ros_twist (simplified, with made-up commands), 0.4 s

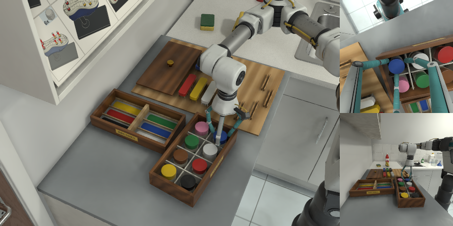R 375 -155 55, 0 0 -100, 87 50 0, 51, tips 0 -31 199, 28 16 199, -27 17 199. Base. Camera 301 682 1087, 20 -64 -74, -96 -29 0

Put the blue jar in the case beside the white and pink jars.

twist: {linear: {x: 0.002, y: 0.000, z: 0.027}, angular: {x: 0.00, y: 0.00, z: 0.00}}
gripper: {position: 0.052}
thumb: {thumb_x: 0.000, thumb_y: -0.003, thumb_z: 0.002}
index: {index_x: 0.000, index_y: 0.000, index_z: 0.000}
middle: {middle_x: 0.000, middle_y: 0.000, middle_z: 0.000}
cmd_vel: {linear: {x: 0.000, y: 0.000}, angular: {z: 0.000}}
